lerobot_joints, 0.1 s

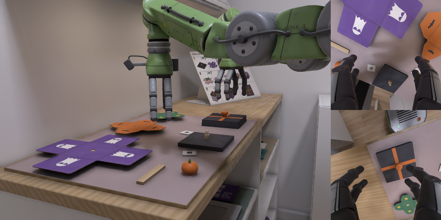R joints 29 -37 91 65 104 165 2, 377 -367 972, -1 -1 -100, 28 96 -1, 96, tips 18 -57 147, 18 54 147, -18 54 147, -18 -54 147. L joints -25 -14 89 37 122 145 -94, 472 16 973, 1 0 -100, 48 -88 1, 126, tips 18 74 147, 18 -74 147, -18 -74 147, -18 74 147. Torso joints 730. Base. Camera 106 732 1124, 43 -88 -18, -90 -44 -2
{"right_j1.pos": 29.3, "right_j2.pos": -37.4, "right_j3.pos": 91.1, "right_j4.pos": 64.6, "right_j5.pos": 104.2, "right_j6.pos": 164.9, "right_j7.pos": 1.7, "right_grip.pos": 76, "right_thumb_x.pos": 18.4, "right_thumb_y.pos": -57.5, "right_thumb_z.pos": 147.0, "right_index_x.pos": 18.4, "right_index_y.pos": 54.2, "right_index_z.pos": 147.1, "right_middle_x.pos": -18.4, "right_middle_y.pos": 54.2, "right_middle_z.pos": 147.1, "right_ring_x.pos": -18.4, "right_ring_y.pos": -54.3, "right_ring_z.pos": 147.0, "left_j1.pos": -24.9, "left_j2.pos": -13.7, "left_j3.pos": 88.9, "left_j4.pos": 36.9, "left_j5.pos": 121.9, "left_j6.pos": 145.4, "left_j7.pos": -94.3, "left_grip.pos": 100, "left_thumb_x.pos": 18.4, "left_thumb_y.pos": 74.0, "left_thumb_z.pos": 146.6, "left_index_x.pos": 18.4, "left_index_y.pos": -74.1, "left_index_z.pos": 146.5, "left_middle_x.pos": -18.4, "left_middle_y.pos": -74.1, "left_middle_z.pos": 146.5, "left_ring_x.pos": -18.4, "left_ring_y.pos": 74.1, "left_ring_z.pos": 146.5, "t1.pos": 729.8, "forward.pos": 0.0, "left.pos": 0.0, "turn_left.pos": 0.0}

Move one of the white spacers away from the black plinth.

{"right_j1.pos": 18.6, "right_j2.pos": -36.3, "right_j3.pos": 86.0, "right_j4.pos": 68.9, "right_j5.pos": 104.3, "right_j6.pos": 165.5, "right_j7.pos": 23.1, "right_grip.pos": 64, "right_thumb_x.pos": 18.4, "right_thumb_y.pos": -51.5, "right_thumb_z.pos": 147.0, "right_index_x.pos": 18.4, "right_index_y.pos": 43.2, "right_index_z.pos": 146.1, "right_middle_x.pos": -18.4, "right_middle_y.pos": 43.2, "right_middle_z.pos": 146.1, "right_ring_x.pos": -18.4, "right_ring_y.pos": -43.3, "right_ring_z.pos": 146.0, "left_j1.pos": -25.4, "left_j2.pos": -25.1, "left_j3.pos": 90.7, "left_j4.pos": 47.7, "left_j5.pos": 118.5, "left_j6.pos": 149.6, "left_j7.pos": -77.7, "left_grip.pos": 100, "left_thumb_x.pos": 18.4, "left_thumb_y.pos": 74.0, "left_thumb_z.pos": 146.6, "left_index_x.pos": 18.4, "left_index_y.pos": -74.1, "left_index_z.pos": 146.5, "left_middle_x.pos": -18.4, "left_middle_y.pos": -74.1, "left_middle_z.pos": 146.5, "left_ring_x.pos": -18.4, "left_ring_y.pos": 74.1, "left_ring_z.pos": 146.5, "t1.pos": 729.9, "forward.pos": 0.1, "left.pos": -0.1, "turn_left.pos": 0.0}
